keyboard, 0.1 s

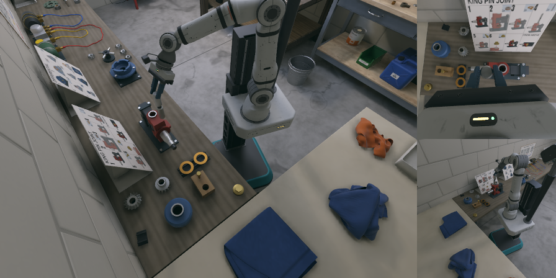R -244 683 682, -40 84 -38, -68 0 73, 29. Base. Camera 1059, -2 84 55, 100 2 0

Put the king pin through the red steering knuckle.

> a5 f1 w4 e1 x11
